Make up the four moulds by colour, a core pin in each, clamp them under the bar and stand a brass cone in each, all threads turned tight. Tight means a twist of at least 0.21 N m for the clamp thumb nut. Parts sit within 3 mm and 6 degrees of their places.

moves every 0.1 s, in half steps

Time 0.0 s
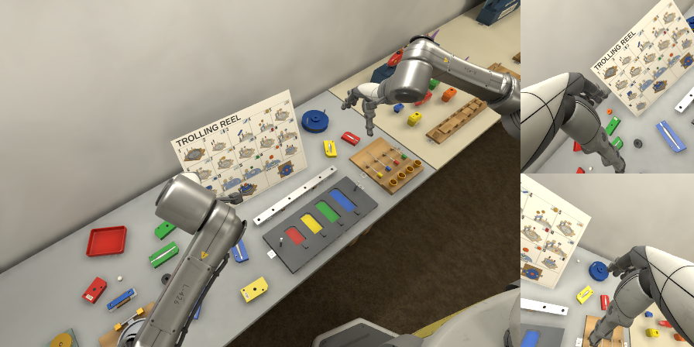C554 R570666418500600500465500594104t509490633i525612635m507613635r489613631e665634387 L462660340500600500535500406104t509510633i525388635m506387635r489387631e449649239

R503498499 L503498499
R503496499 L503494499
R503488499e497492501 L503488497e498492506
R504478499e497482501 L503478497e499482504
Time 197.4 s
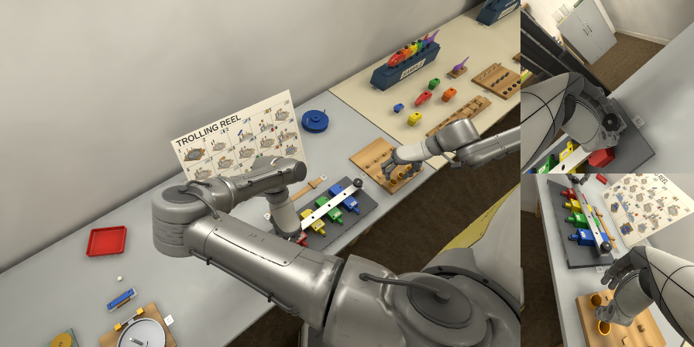C554 R614719403500600499401500514038t514524634i525578636m507578635r489544571e715626393 L514719347500600500452500587028t514474634i526431636m507429635r489456571e465621312

R499518497 Lt502475493i498511496m499512495r500500498
L499500497502504501500t504462486i497518493m499519492r500500497
L499498497502520501500t504460483i497521492m499521490r500500497
L499498497500538500500t504463485i497520493m499519492r500500497
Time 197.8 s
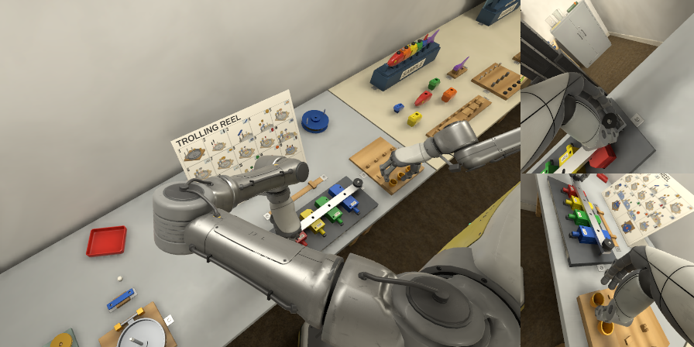C554 R614721403500600500401500514038t514524634i525578636m507578635r489544571e715628392 L514720347500600500461500592022t515470633i526431635m506431635r489456568e466621313

L499498497500546500500t502470489i498516494m500516493r500500497
R501498498 L499498497500550500500t503467487i497519494m500517493r500499497
L499498496500552500500t503463484i497521492m501519491r500499497e521490534
L497498495499552502500t504461483i496522492m500519491r500499497
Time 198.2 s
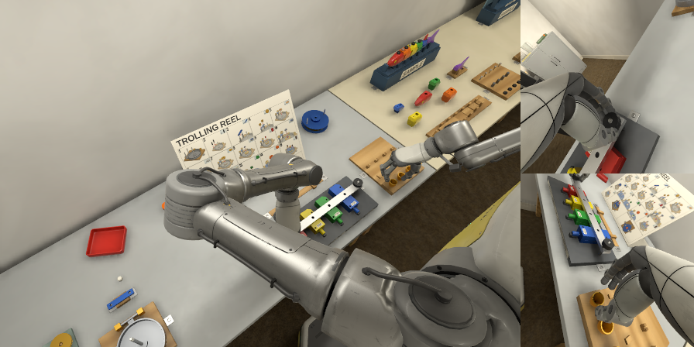C554 R614721403500600500401500514038t514524634i525578636m507578635r489544571e715628392 L514720347501600500495500600021t515470633i526430635m505433635r489455564e469620319

L495498496499550502500t504461483i497523491r500499497
L493498496500548500500t503461483r500499497
L492498498502532501500t503461483m501515492r500499498
Lt503462483i496524491m502513493r500499499
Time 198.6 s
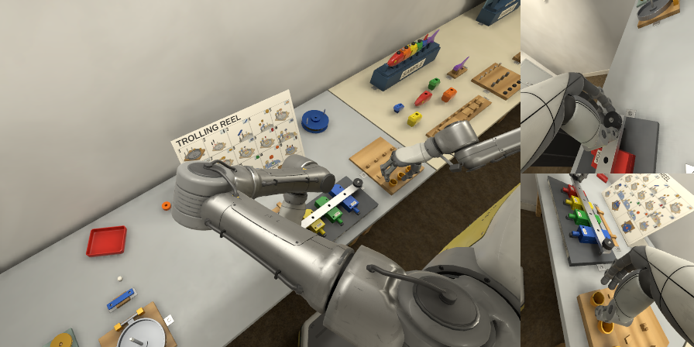C554 R614721403500600500401500514038t514524634i525578636m507578635r489544571e715628392 L515720347501600500521500598020t515469633i526429636m504437634r489454560e472619323

Lt503462483i496525490
Lt503462483
Lt502462483
Lt502462483
Lt502462483
R497498497 Lt502462483
Lt502462483
Lt502462483
Lt502462483
Lt501462483
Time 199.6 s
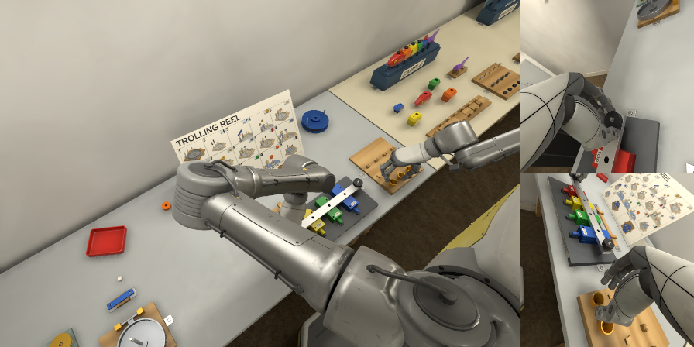C554 R614721403500600500401500514038t514524634i525578636m507578635r489544571e714628392 L515720347501600500521500598020t515469633i526429636m505437634r489454560e473619323

R499506497 Lt500480494i498513496m500507497
R499518497503500499500 Lt500499500i500501500m500501500
R497526497t501504500i500495500m500497500 Lt500501500i500499500m500499500
R497530497t501505500i500494500m500495500
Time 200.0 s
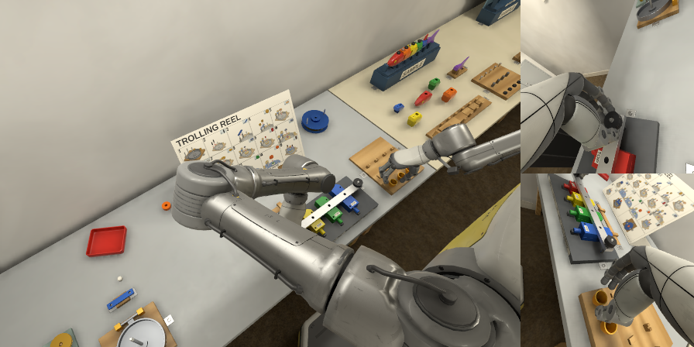C554 R614724403500600500401500514036t514524634i525577636m507577635r489544571e714631392 L515720347501600500522500598023t515471634i526428636m505436635r489454560e472619323

R499522497t501505500i500494500 Lt500500499i500499500m501498500
R499510497t501504500i500494499m500495500 Lm501498500
R499500497t501503500i500494499m500495500 L490496497t499504500i500496500m501493500
Rt501503500i500494500m500495500 L490494497t499508500i500492499m501485500r500502505
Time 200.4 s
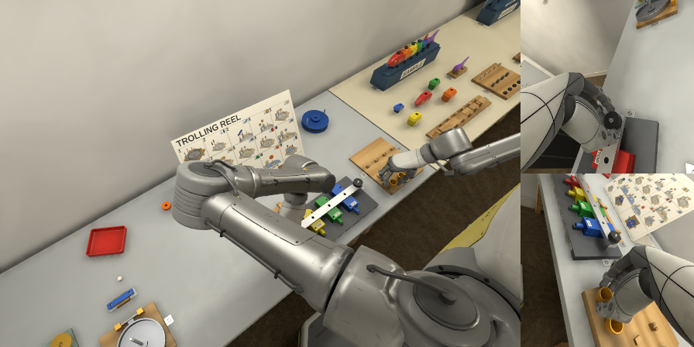C554 R614728403500600501401500514023t515530634i526569635m507570635r489544571e713634391 L514719347500600500522500597027t515473633i526426636m505432635r489454560e472619323

Rt500501500m500495500 L494486498t499508501i500494500m502484500r500501506
Rt500499500i500502500m500495500 L499470497t499503501i499498500m502491500r500501506
Rm500495500 L502454486500486500500t500499500m501499500r500501506
Rt501504499i500497499m500499499 L503444465500460500500t500498500i500502500
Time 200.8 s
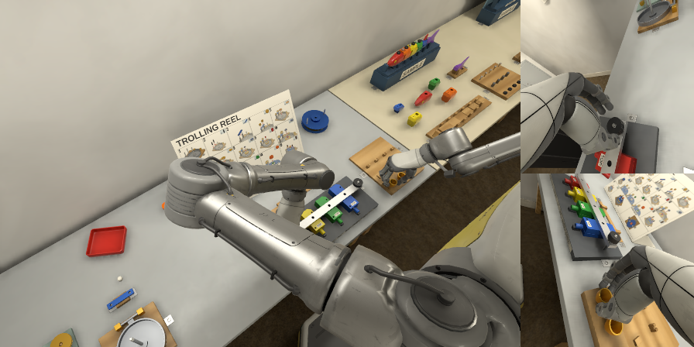C554 R613728403500600501401500514023t515528634i526568635m507565636r489544571e713634391 L513714346500600500518500598043t514479634i525420636m507419635r489456568e470615322

Rt501510498i499493499m499498498r500500498 L500454448500436500500m500502500r500501503
Rt501509498r500500497 L497476438498422499500e451482423
Rt501508498r500500497 L495492437499414497500e453492411
Rt501509498m500497499r500500497 L490496444501412498500e453492399
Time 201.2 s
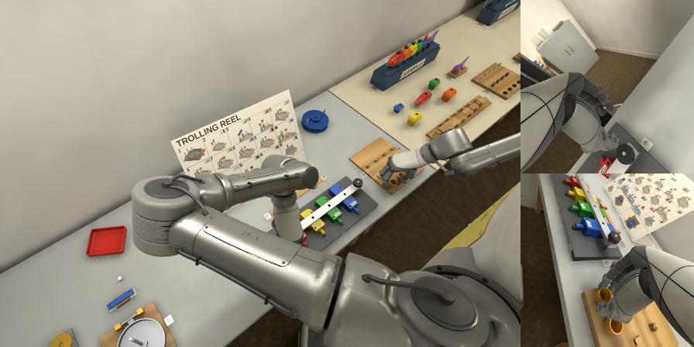C554 R613728403500600501401500514019t515530634i525566636m506565635r489544568e713634391 L513707335500600500466499594040t514478634i526422636m507421635r489457571e460610306

Rt501510498i499493498m500496499r500500497 L485498449501412498500e458494390
Rt500510498r500500497 L480496456499412497500e464490388
Rt500510498r500501497 L476496463499412497500e471486386
Rt500510498r500501497 L470496469500412500500e480484386
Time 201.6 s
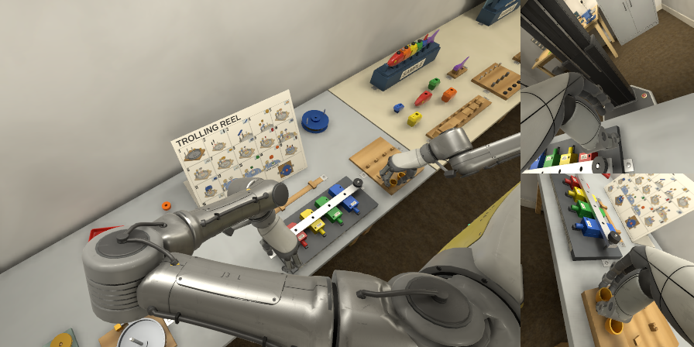C554 R613728403500600501401500514019t515531634i526566636m506565635r489544564e714634391 L509707326500600500416500554040t514478634i526422636m507421635r489457571e452608282

Rt500510497i499494498r500501497 L466496476500412500500e485478388
Rt500510497r500501497 L459496485501412498500e494480395
Rt500510497 L454496492501414498500e499478405
Rt500510498m500497499r500501499 L448496500502412501500e502476415
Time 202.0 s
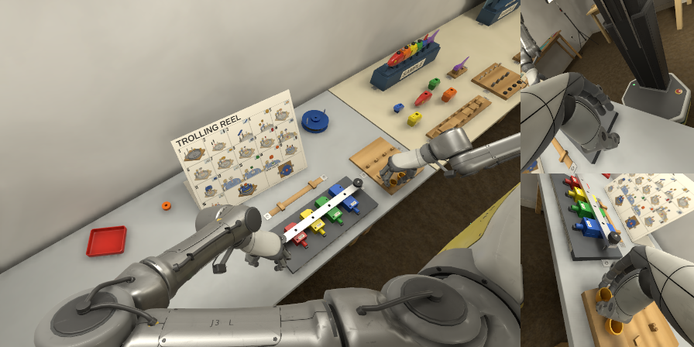C554 R613728403500600501401500514019t515531634i526566636m506565635r489546561e714634391 L501706323500600499400500492040t514478634i526422636m507421635r489457571e450603260

Rt500510498 L441496508502412501500e507478427
Rt500510498 L436496515502412501500e508478442
Rt500510497 L430498522502414501500
Rt500510497 L430496530502416501500e509516444
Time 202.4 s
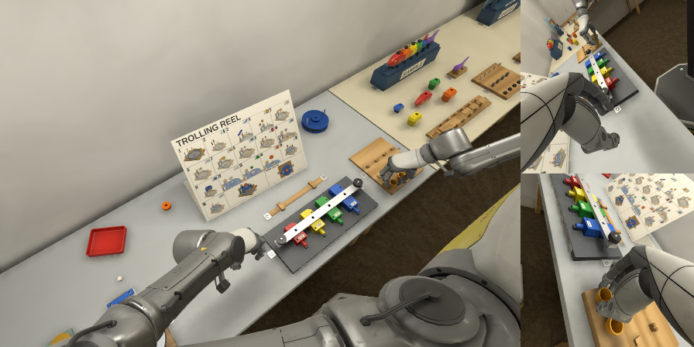C554 R613728403500600501401500514019t515531634i526566636m506565635r489546560e713634391 L487705326500600499425499433040t514478634i526422636m507421635r489457571e452598247

Rt500510497 L436494528502426501500
Rt500510498 L452496518504444501500
Rt499510498 L469498511504466501500
Rt499510498 L484500503502484501500
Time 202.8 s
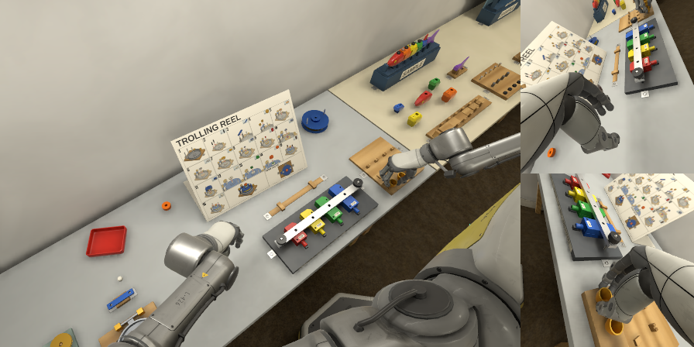C554 R613728403500600501401500514019t515531634i526566636m506565635r489546560e713634391 L477704331500600499459500409040t514478634i526422636m507421635r489457571e454605238

Rt499510498 L496500501
Rt499510498
Rt499510498 L503498499502500501500
Rt499510497
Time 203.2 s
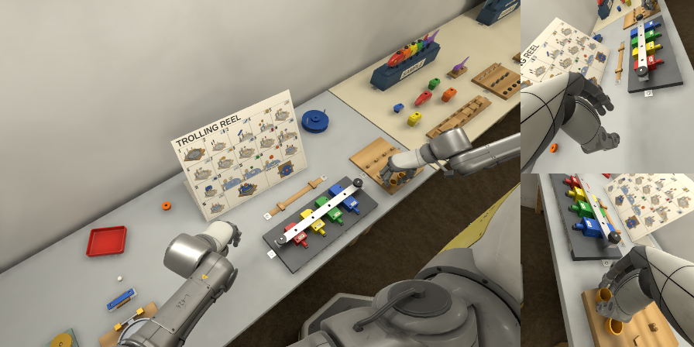C554 R613728403500600501401500514019t515530634i526566635m506565635r489546560e713634391 L476704332500600500461500408040t514478634i526422636m507421635r489457571e454605237

Rt499510497
Rt499510497i499493498 L501500498
Rt499510498
R504498499t499510498 L503502499
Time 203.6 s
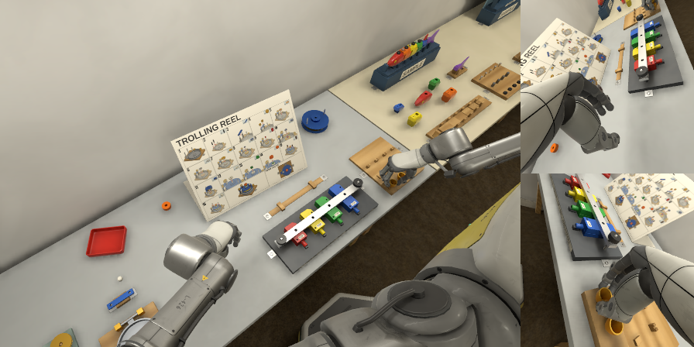C554 R613728403500600501401500514019t515530634i526566636m506565635r489546560e713634391 L476704332500600500461500408040t514478634i526422636m507421635r489457571e454605237

Rt499510498
Rt499510498 L503500499
Rt499510498
Rt499510498
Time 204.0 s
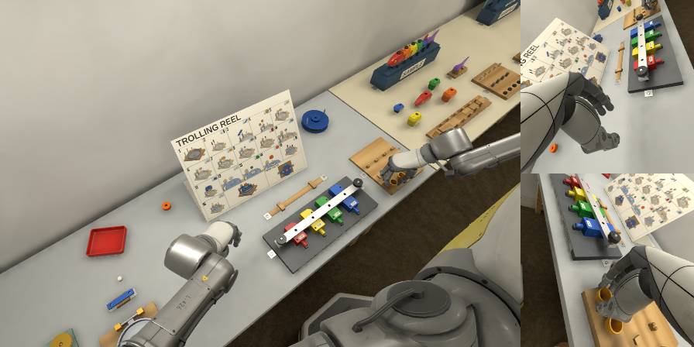C554 R614728403500600501401500514019t515531634i526566636m506565635r489546560e714633391 L476705332500600500461500408040t514478634i526422636m507421635r489457571e454606237

Rt499510497
R501484498t499510497
R501462498t498510497
R496434499500498500500t498510498
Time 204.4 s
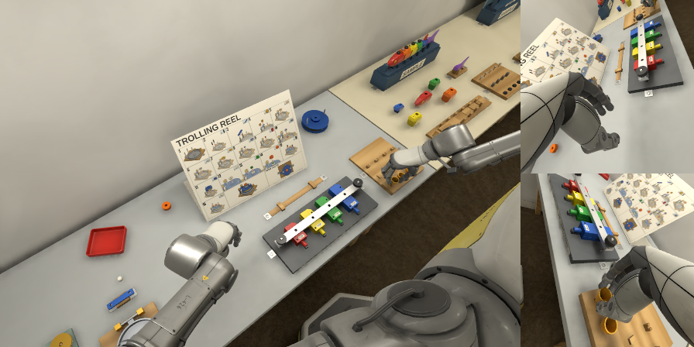C554 R614722403500600501401500514019t515531634i526566636m506565635r489546560e714631391 L476705332500600500461500408040t514478634i526422636m507421635r489457571e454606237

R485412495t498510498
R457416488500496500500t498511497i499492498
R426434483500494500500t499513496i498492497m500496498
R399460476498494499500t499515496i498491497
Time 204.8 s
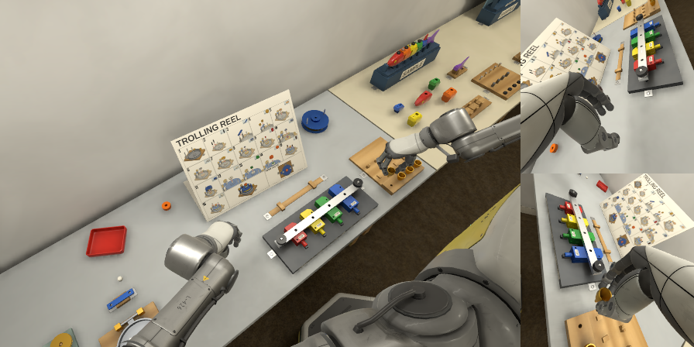C554 R602706401501600501401500510018t515531634i526565636m506565635r489546560e711624398 L476705332500600500461500408040t514478634i526422636m507421635r489457571e454606237

R386482470498492499500t499514496
R382494462499490502500t499514496
R384496456499490502500t498514496
R386498451499492502500t498514496
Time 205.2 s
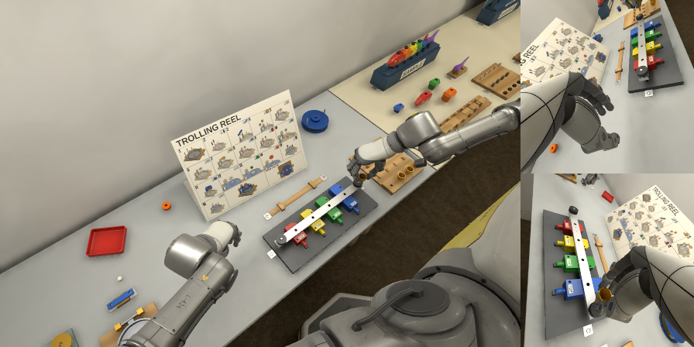C554 R576706393501600500400501504018t515531634i526565636m506565635r489546560e691643407 L476705332500600500461500408040t514478634i526422636m507421635r489457571e454606237

R389498446502492501500t498514496e379574524
R391496440502490501500t498514496
R395498435499490502500t498514496
R399498430499490502500t498514496
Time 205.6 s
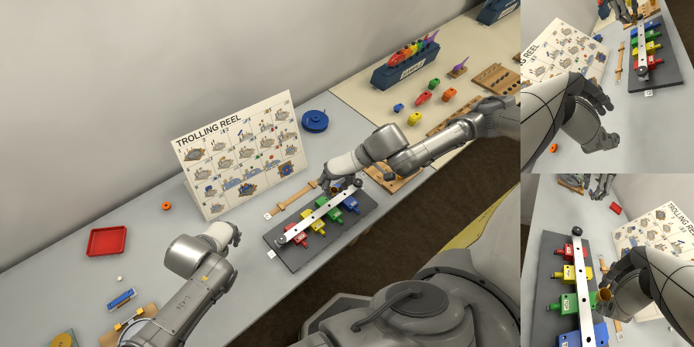C554 R552706380501600500400501497018t515531634i526565636m506565635r489546560e664657410 L476705332500600500461500408040t514478634i526422636m507421635r489457571e454606237

R402498425499492502500t498514496
R405496421499492502500t498514496
R410498421499490502500t498514496
R424508428501492503500t498514496
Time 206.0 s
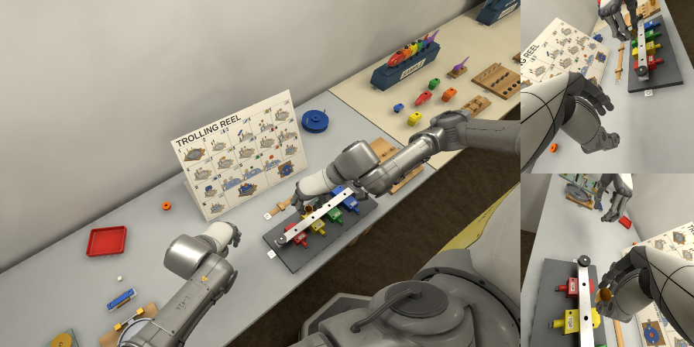C554 R531706363500600500401500490018t515531634i526565636m506565635r489546560e637667406 L476705331500600500461500408040t514478634i526422636m507421635r489457571e454606237

R440522439501494503500t498514496e424522469
R467532464499496502500t498514496e461516477
R492536487t498514496
R504524499t497514496
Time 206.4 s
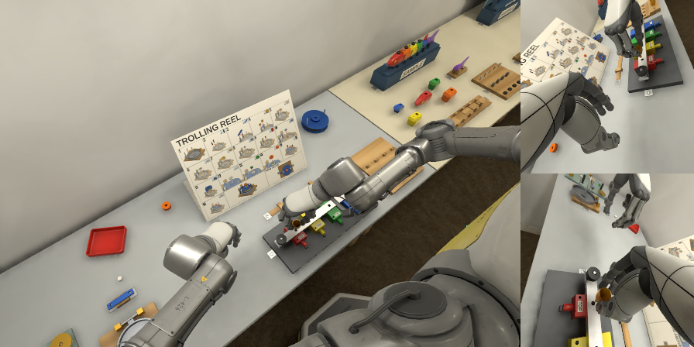C554 R525713356500600500401500487018t515531634i526565636m506565635r489546560e628671400 L476705332500600500461500408040t514478634i526422636m507421635r489457571e454606237

R506508502t497509498i499493498m500498500
Rt497509498
Rt497509497
Rt497510498
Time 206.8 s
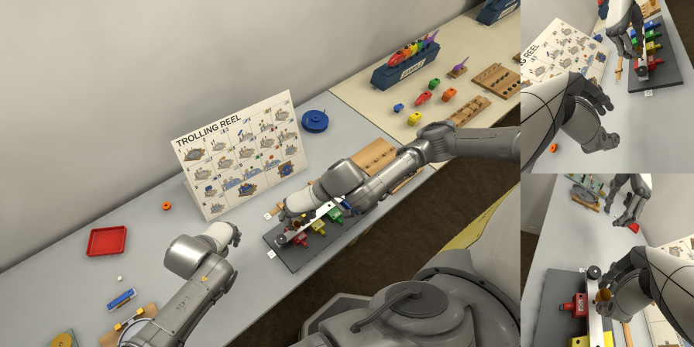C554 R525714356500600500401500487019t515530634i526565636m506565636r489546560e628672400 L476705332500600500461500408040t514478634i526422636m507421635r489457571e454606237

Rt497510498
R506498502t497510498
Rt497510497
Rt497510497
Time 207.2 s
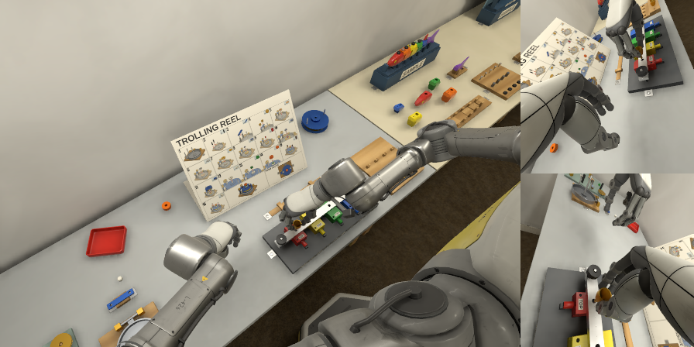C554 R525714357500600500401500487019t515531634i526566636m506565636r489546560e629672400 L476705332500600500461500408040t514478634i526422636m507421635r489457571e454606237

Rt497510497
Rt496509497
Rt496509497m500498498
R503500499t497510498
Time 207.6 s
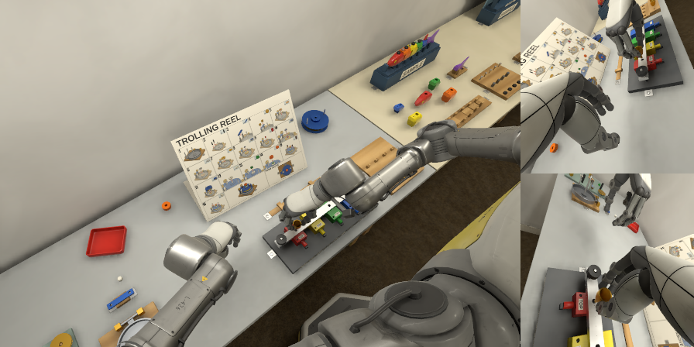C554 R525714357500600500401500487019t515530634i526565636m507565635r489546560e629672400 L476705332500600500461500408040t514478634i526422636m507421635r489457571e454606237

R503504499501500498500t497510498
R501508498t497510498m500498500
R501510498t497510498
R503508499t497510497
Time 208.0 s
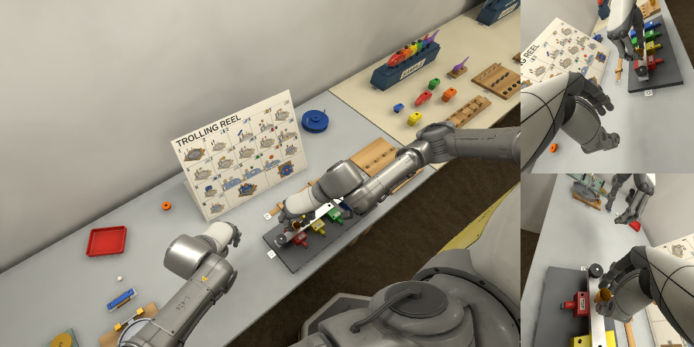C554 R525716356501600500401501487019t515530634i526565636m507565635r489546560e628672399 L476705332500600500461500408040t514478634i526422636m507421635r489457571e454606237

Rt497510497
Rt497510498
Rt497509498
Rt497510498
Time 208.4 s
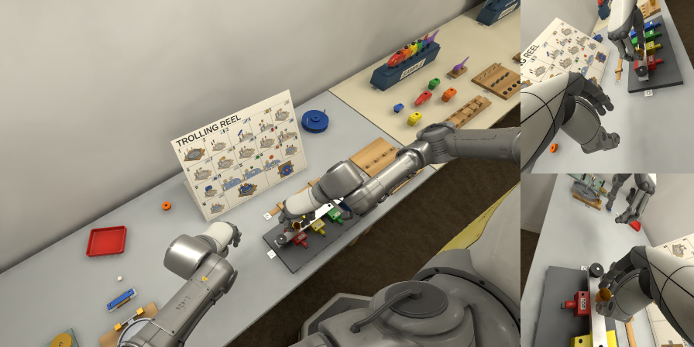C554 R525716356501600500401501487019t515530634i526565636m507565635r489546560e628672399 L476705332500600500461500408040t514478634i526422636m507421635r489457571e454606237

R504502501t497510497
R504506501t497510497
R503510499t497510497
R503510499t497509498
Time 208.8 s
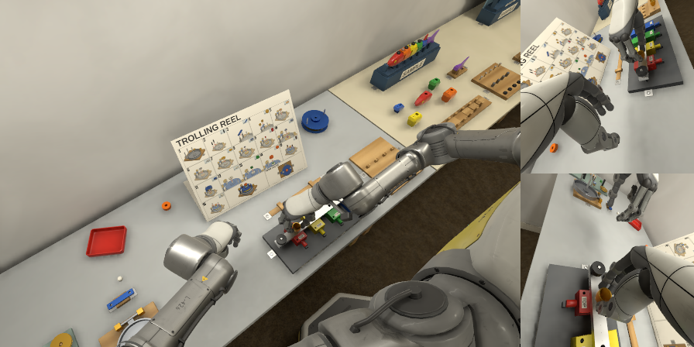C554 R525718356501600500401501487019t515531634i526565636m507565635r489546560e629673399 L476705332500600500461500408040t514478634i526422636m507421635r489457571e454606237

R502508501t497509498
Rt497510498
Rt497510498
Rt497510498
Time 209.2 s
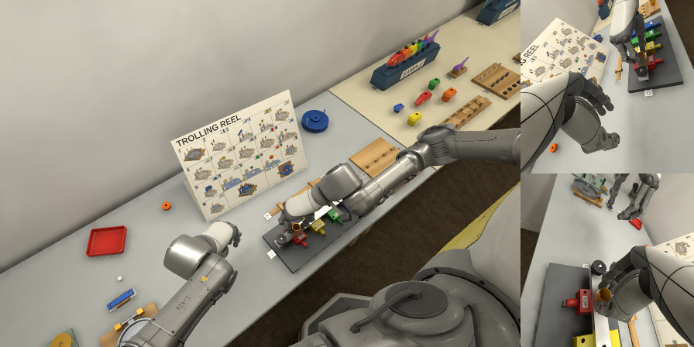C554 R525719356501600500401501487019t515530635i526565636m507565635r489546560e629673398 L476705332500600500461500408040t514478634i526422636m507421635r489457571e454606237

R503498499t497510497
Rt497510497
Rt497510497
R503498499t497510498
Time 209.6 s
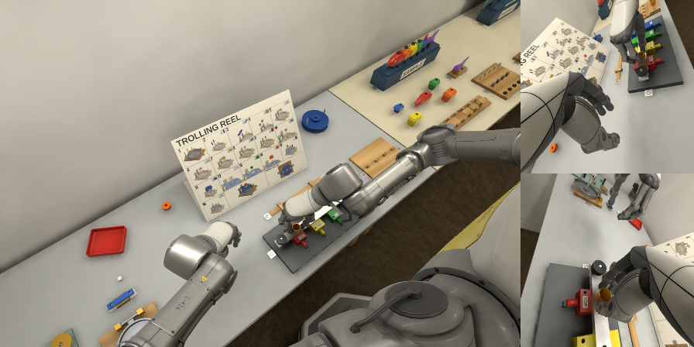C554 R525719356501600500401501487019t515530634i526565636m507565635r489546560e629673398 L476705332500600500461500408040t514478634i526422636m507421635r489457571e454606237

Rt497510498
Rt497510498
Rt497510497
Rt497510497
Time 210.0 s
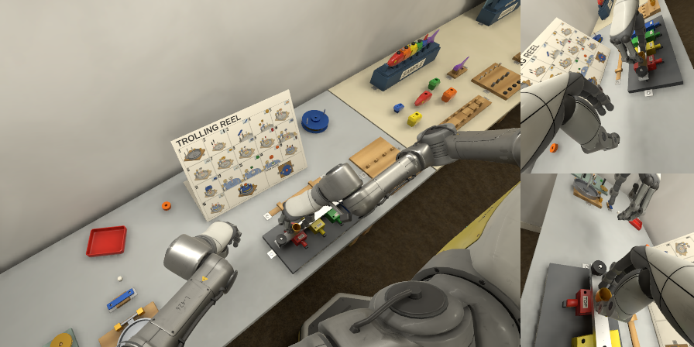C554 R525719356501600500401501487019t515530634i526565636m507565635r489546560e629673398 L476705332500600500461500408040t514478634i526422636m507421635r489457571e454606237

Rt497510497
Rt497510498
Rt497510498
Rt497509498
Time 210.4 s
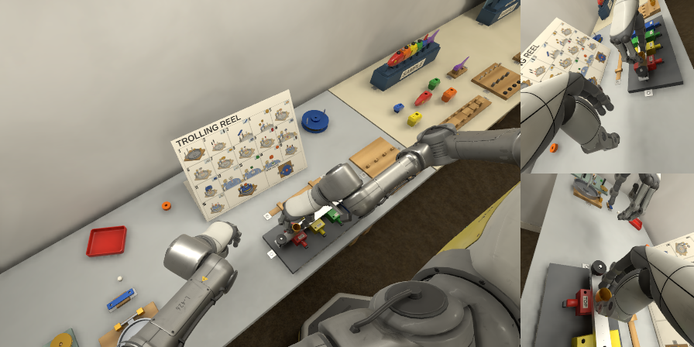C554 R525719356501600500401501487019t515530635i526565636m507565635r489546560e629673398 L476705332500600500461500408040t514478634i526422636m507421635r489457571e454606237

Rt498504499i499497499m500499500
Rt500500499i500501500m500501500
hold
Rt500499500i500501500m500501500
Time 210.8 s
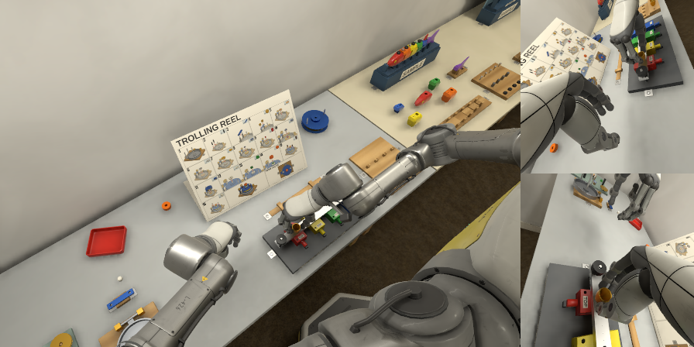C554 R525719356501600500401501487021t515529634i526567636m507566636r489546560e629673398 L476705332500600500461500408040t514478634i526422636m507421635r489457571e454606237

Rm500501500
R503496499t500498500i500501500m500502500
R503484499t499496500i500505500m500506500r500500501
R502468501t500498500i500506500m500506500r500498505
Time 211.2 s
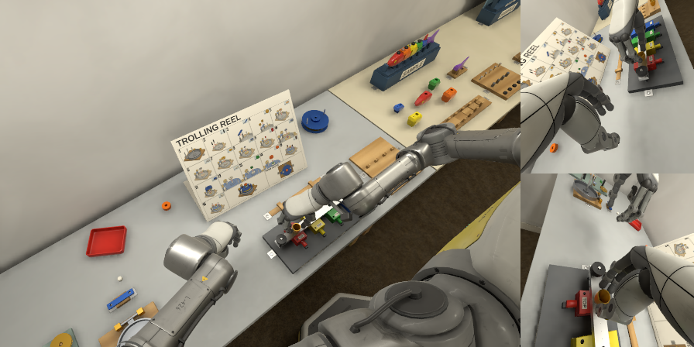C554 R525717356501600500401501488028t514526634i526570636m507570636r489546561e629673398 L476705332500600500461500408040t514478634i526422636m507421635r489457571e454606237

R522462517502504501500r500499506
R551466544500508500500t500497500i500505500m500505500r500499506
R577478567500512500500t499496500i500505500m500505500r500499505
R593490578499516502500t500497500r500499504
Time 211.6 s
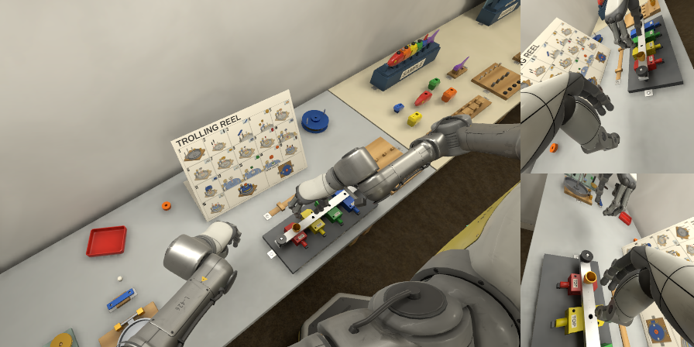C554 R536711367500600500400500495038t514523634i526577636m507577636r489544569e639669403 L476705332500600500461500408040t514478634i526422636m507421635r489457571e454606237

R601498578500518500500t500500499r500499503e617468521
R604500575500518500500t500501500
R603500573500516500500
R606500568501516498500
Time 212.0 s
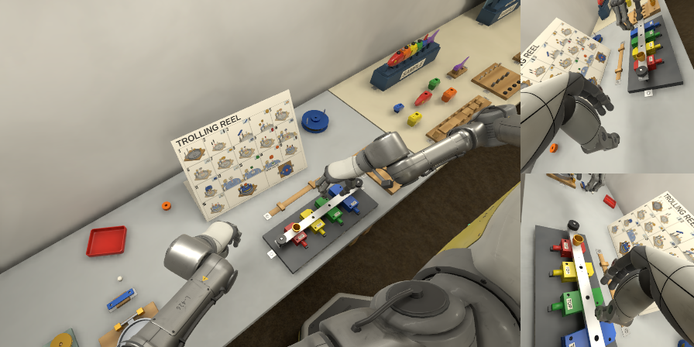C554 R559711383500600500400500507038t514523634i526578636m507578636r489543571e666662406 L476705332500600500461500408040t514478634i526422636m507421635r489457571e454606237

R610500564501518498500
R611500561500518500500
R614500557500516500500
R615500554500516500500e604422477
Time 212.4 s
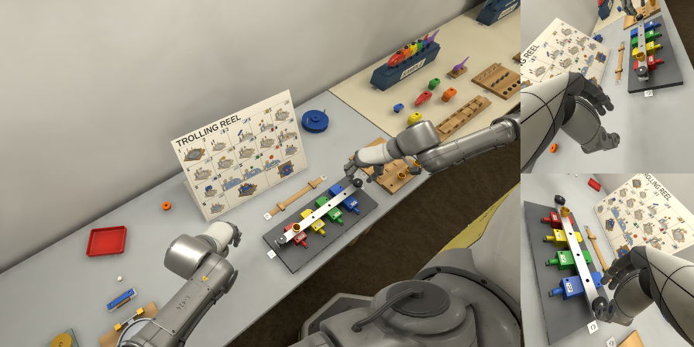C554 R583711396500600500402500520038t514524634i526578636m507578636r489543571e692649402 L476705332500600500461500408040t514478634i526422636m507421635r489457571e454606237

R617500548500516500500e597414472
R618500544501518498500
R619500542501518498500
R618502538500516500500
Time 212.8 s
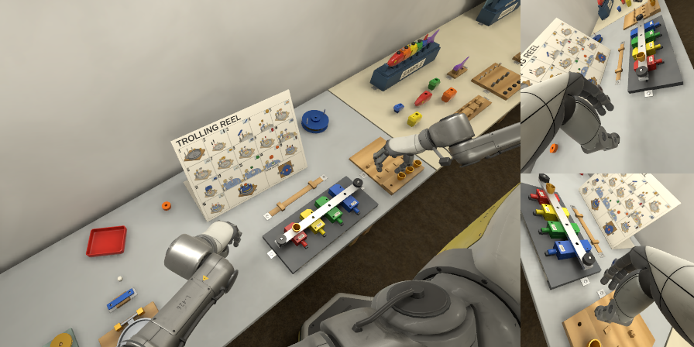C554 R608710406500600500405500532038t514524634i526578636m507578636r489543571e712630394 L476705332500600500461500408040t514478634i526422636m507421635r489457571e454606237

R604514529500514500500
R582532520501510498500
R551544512501506498500
R522544505
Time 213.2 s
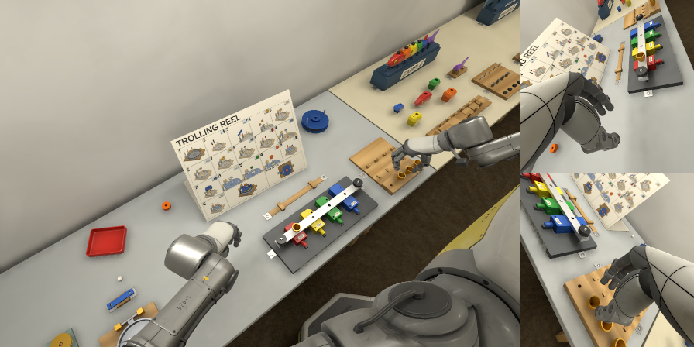C554 R623718410500600500408500538038t514524634i526578636m507578636r489543571e721622386 L476705332500600500461500408040t514478634i526422636m507421635r489457571e454606237

R504532499
R499514497
R499502497
hold
hold
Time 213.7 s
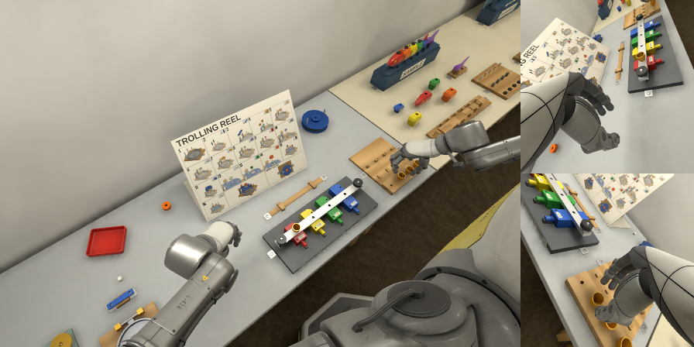C554 R623721410500600500408500539038t514524634i526578636m507578636r489543571e721626385 L476705332500600500461500408040t514478634i526422636m507421635r489457571e454606237

R501506498
R501520498502500501500t500501500i500498500m500499500
R501528498t501504500i500495500m500496500
R501530498t501505500i500493500m500494500
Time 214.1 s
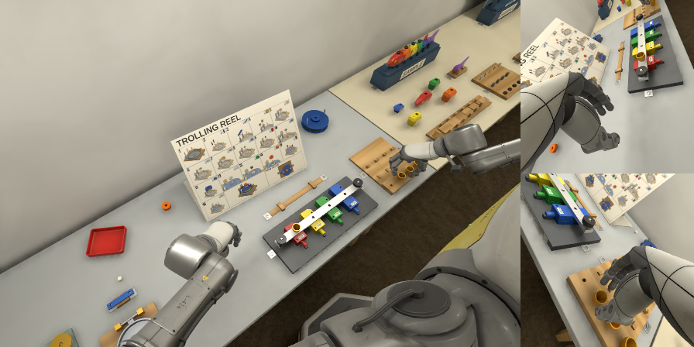C554 R623725410500600500408500538035t514525634i526576636m507576636r489543571e720630384 L476705332500600500461500408040t514478634i526422636m507421635r489457571e454606237

R501522498t501505500i500493500m500494500
Rt501504500i500493500m500494500
Rt501504500i500493500m500494500
Rt501504500i500493500m500494500
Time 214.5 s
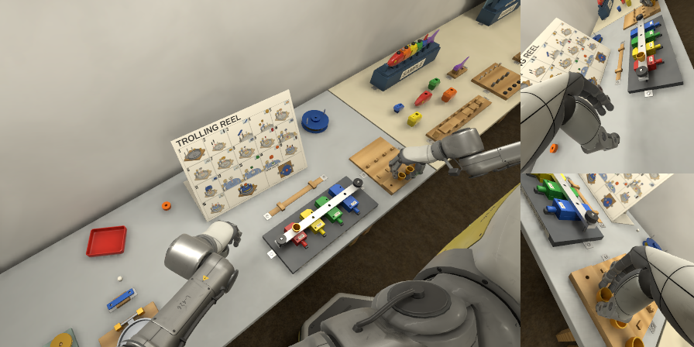C554 R623727410500600500408500538022t515530634i526567636m507568636r489543571e720633383 L476705332500600500461500408040t514478634i526422636m507421635r489457571e454606237

Rt500499500i499498500m500494500
Rt500504499i499496499m500498499
R503500499t501510498i499494498m500497498r500500498
Rt502516496i499492497m500495497r500500497
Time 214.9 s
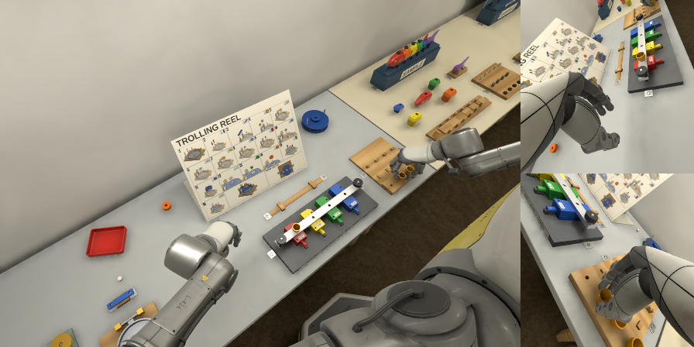C554 R623727410500600500408500538020t515530634i526565636m507566636r489543571e720633383 L476705332500600500461500408040t514478634i526422636m507421635r489457571e454606237

Rt501516496i498491497m500494497r500500497
Rt501515496r500500497
Rt501515496m500494497r500500497
R501488498t501515496r500500497
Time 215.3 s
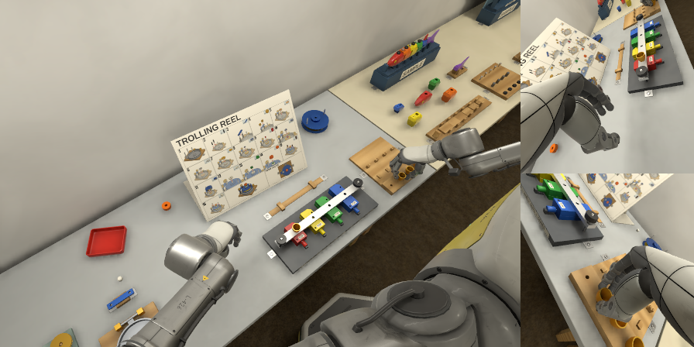C554 R623728410500600500408500539018t515531634i526565636m507566635r489543566e720633383 L476705332500600500461500408040t514478634i526422636m507421635r489457571e454606237

R501472498t501515496r500501497
R498446499t501515496r500501497
R492420498t501515496r500501497
R473414493500498500500t501515496
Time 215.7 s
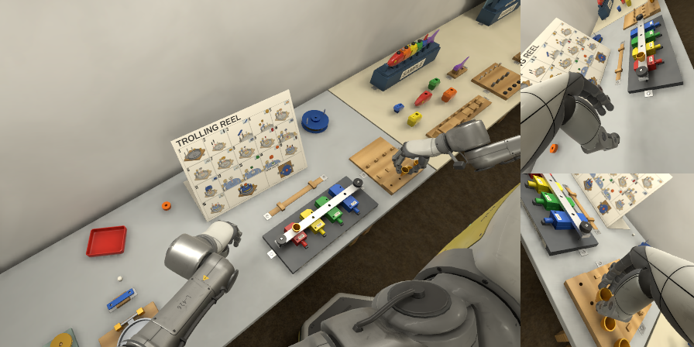C554 R622717410500600501408500539018t515531634i526565636m507566635r489544563e721624385 L476705332500600500461500408040t514478634i526422636m507421635r489457571e454606237

R444424486500496500500t501515496r500501498
R416448480500494500500t501515496
R396474477500492500500t501515496r500502499e437562551
R387490472500490500500t501515496e423586551
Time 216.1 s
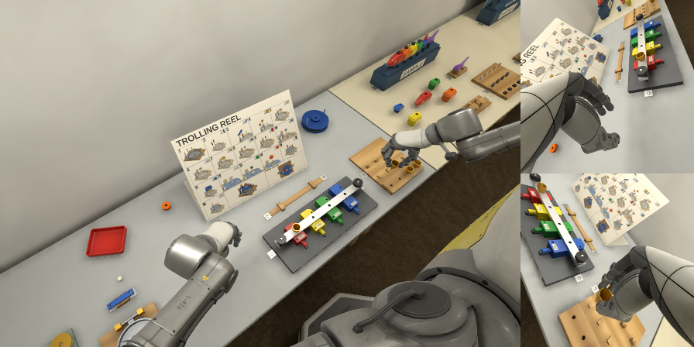C554 R606706407500600501406500535018t515531634i526565636m507566635r489546561e713627394 L476705332500600500461500408040t514478634i526422636m507421635r489457571e454606237

R385496465500490500500t501515496e412594545
R388498456499490502500t501515496m499494498e404592537
R392498449499490502500t501515496
R396498444500490500500t501515496
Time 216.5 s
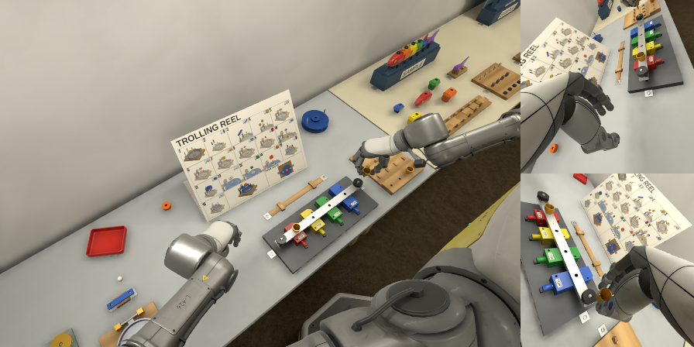C554 R581706398500600500404500528018t515531634i526565636m506566635r489547560e693647402 L476705332500600500461500408040t514478634i526422636m507421635r489457571e454606237

R397496440500490500500t501515496
R399496434499490502500t501515496m500495498
R403498429499490502500t501515496
R411498425499492502500t501515496e385552499
